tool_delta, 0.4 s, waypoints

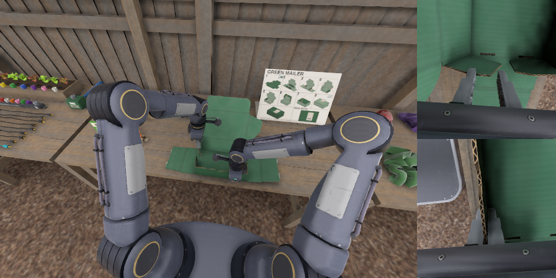R 114 679 331, 0 100 1, 15 -1 99, 2. L -46 603 479, 0 100 -3, -16 -3 -99, 30. Base. Head 8 50. Camera 701, 0 77 64, 100 0 0

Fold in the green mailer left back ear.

R501499507501500500498 L500514503500500500523 E500500
